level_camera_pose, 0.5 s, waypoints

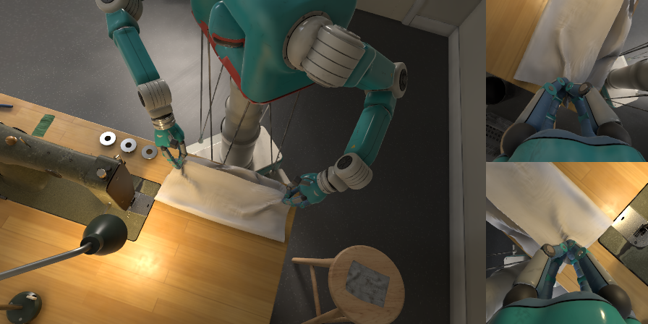R -113 824 383, 25 82 -52, -88 41 22, 0, tips 0 -2 123, 5 0 127, 0 6 123, -7 0 122. L 204 826 286, -59 80 -8, -65 -42 63, 0, tips 0 0 121, 5 0 125, 0 -7 122, -7 0 122. Camera 1643, 8 90 43, 100 -9 0
R472706346525582448412541522000t500500500i500500500m500500500r500500500 L551706321441580492435458563000t500500500i500500500m500500500r500500500

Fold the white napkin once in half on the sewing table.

R468686333528576441414547519000t500531471i453500446m500460455r540500457 L547686308434575497444453569000t500471473i457500448m500538457r539500458
